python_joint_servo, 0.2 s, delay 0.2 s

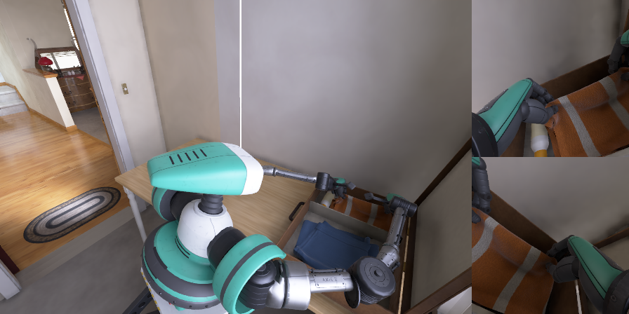R joints 101 41 -71 56 83 -44 -7, 809 -290 90, 28 9 -96, 91 28 29, 0, tips 14 46 121, 24 58 125, 4 61 125, -13 55 121, -27 56 109. L joints 111 -4 -95 52 44 -60 92, 762 -118 88, 34 -23 -91, -92 -27 -27, 0, tips 20 -43 123, 21 -58 127, 4 -51 123, -12 -49 122, -27 -50 109. Torso joints 102. Base. Camera -138 -452 785, 54 68 -50, 78 -63 -1
right.servo_j([1.756, 0.724, -1.238, 0.975, 1.443, -0.763, -0.119])
right.gripper.move(0.000)
right.move_thumb(0.014, 0.046, 0.121)
right.move_index(0.024, 0.058, 0.125)
right.move_middle(0.004, 0.061, 0.125)
right.move_ring(-0.013, 0.055, 0.121)
right.move_little(-0.027, 0.056, 0.109)
left.servo_j([1.944, -0.077, -1.654, 0.913, 0.760, -1.053, 1.608])
left.gripper.move(0.000)
left.move_thumb(0.020, -0.043, 0.123)
left.move_index(0.021, -0.058, 0.127)
left.move_middle(0.004, -0.051, 0.123)
left.move_ring(-0.012, -0.049, 0.122)
left.move_little(-0.027, -0.050, 0.109)
torso.move(0.102)
base.move(0.000, 0.000, 0.000)

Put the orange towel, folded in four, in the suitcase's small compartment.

right.servo_j([1.727, 0.632, -1.216, 0.831, 1.480, -0.699, -0.220])
right.move_thumb(0.019, 0.070, 0.108)
right.move_index(0.020, 0.041, 0.117)
right.move_middle(0.004, 0.052, 0.121)
right.move_ring(-0.013, 0.055, 0.122)
left.servo_j([1.877, -0.121, -1.609, 0.787, 0.679, -0.990, 1.569])
left.move_thumb(0.020, -0.073, 0.107)
left.move_index(0.020, -0.035, 0.116)
left.move_middle(0.005, -0.046, 0.121)
left.move_ring(-0.012, -0.050, 0.122)
